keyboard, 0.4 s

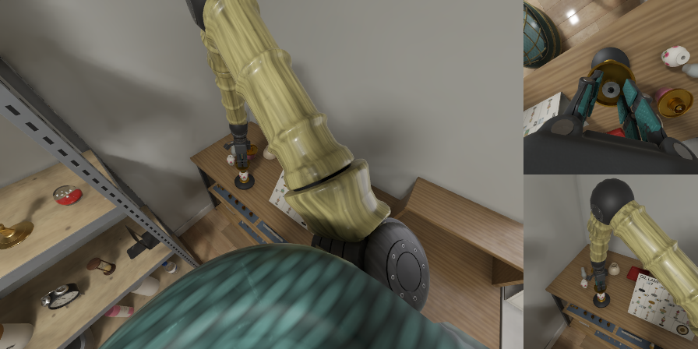R -107 691 683, -1 100 0, -7 0 100, 36. Base. Head -39 50. Camera 879, 0 76 65, 100 0 0

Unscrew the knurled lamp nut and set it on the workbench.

> a1 r1 k1 e36 x20
